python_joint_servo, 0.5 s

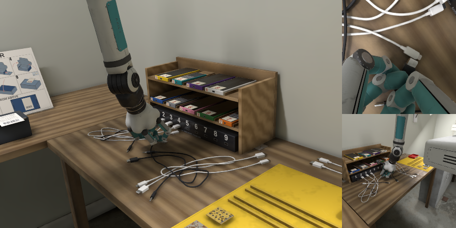R joints -6 56 115 -33 -19 123, 574 103 20, 40 22 -89, 15 -97 -17, 13, tips 0 -10 131, -21 7 90, 11 17 131, 13 1 116, 10 -10 115. Torso joints 808. Base. Camera 159 -779 459, 45 82 -34, 86 -50 -7
arm.servo_j([-0.113, 0.978, 2.006, -0.568, -0.331, 2.150])
arm.gripper.move(0.013)
arm.move_thumb(0.000, -0.010, 0.131)
arm.move_index(-0.021, 0.007, 0.090)
arm.move_middle(0.011, 0.017, 0.131)
arm.move_ring(0.013, 0.001, 0.116)
arm.move_little(0.010, -0.010, 0.115)
torso.move(0.808)
base.move(0.000, 0.000, 0.000)

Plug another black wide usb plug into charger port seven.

arm.servo_j([-0.144, 1.031, 1.898, -0.578, -0.269, 2.125])
arm.gripper.move(0.000)
arm.move_thumb(0.000, -0.005, 0.127)
arm.move_index(-0.020, 0.007, 0.093)
arm.move_middle(0.008, 0.013, 0.128)
arm.move_ring(0.013, -0.005, 0.111)
arm.move_little(0.012, -0.005, 0.110)
